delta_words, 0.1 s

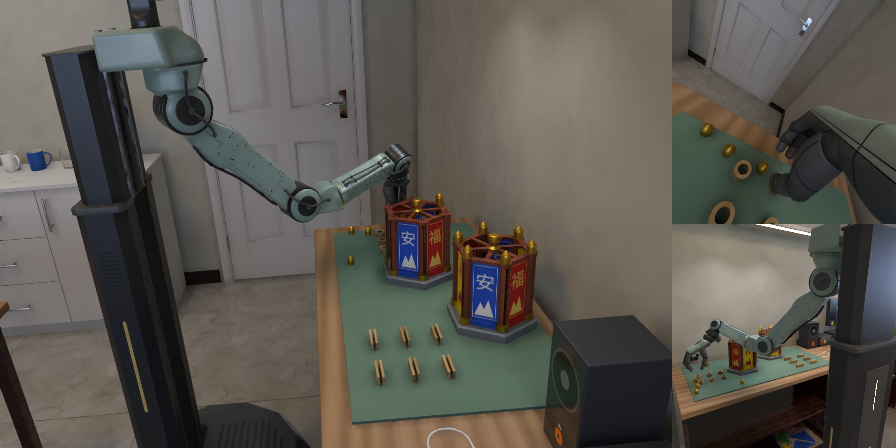R 145 683 1742, 0 100 4, 9 -4 99, 35, tips 19 29 148, 31 83 150, 8 83 149, -13 48 79. Base. Camera 774, -3 38 92, 100 7 0

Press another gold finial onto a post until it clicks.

R left 6 down 11 away 12 ccw 3 open 1t500500500i500500500m500500500r500500500 B500500500
